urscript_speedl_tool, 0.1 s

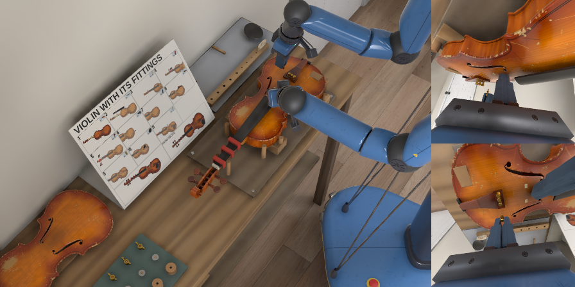R 176 1388 1266, -12 99 9, -60 0 -80, 6. L 164 1421 1172, -11 70 71, -99 0 -15, 0. Base. Camera 2378, -2 82 57, 100 2 0

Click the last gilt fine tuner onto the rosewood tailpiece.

speedl(in_tool([0.036, 0.000, 0.012, 0.00, 0.00, 0.00]), a=5) # right
rq_move(255) # right
speedl(in_tool([0.000, 0.000, 0.000, 0.00, 0.00, 0.00]), a=5) # left
rq_move(255) # left
set_base([0.000, 0.000, 0.00])
